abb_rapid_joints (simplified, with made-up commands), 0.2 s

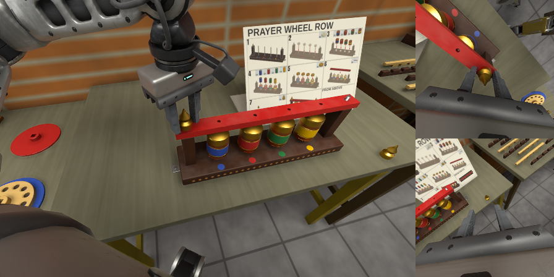R joints 91 93 -64 130 -95 71 32, 414 -339 1017, 70 10 -71, 15 -99 0, 43. L joints 96 51 -79 126 -78 100 -39, 338 170 921, 0 0 -100, -90 43 0, 37. Torso joints 297. Base. Head 22 49. Camera 112 29 1167, 61 25 -75, 38 -93 0
T_ROB_R: MoveAbsJ [91.4,93.0,-64.5,130.4,-95.2,71.5,31.7], v10, fine, tool0;
T_ROB_R: g_MoveTo 43.5;
T_ROB_L: MoveAbsJ [95.6,50.7,-79.0,125.8,-78.2,100.2,-39.1], v10, fine, tool0;
T_ROB_L: g_MoveTo 37.0;
Set_torso [296.7];
Set_base [0.0,0.0,0.0];
Set_head [22.2,48.7];

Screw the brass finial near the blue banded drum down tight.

T_ROB_L: MoveAbsJ [97.7,50.9,-81.3,125.7,-77.6,99.0,-11.8], v50, fine, tool0;
Set_head [22.3,48.7];
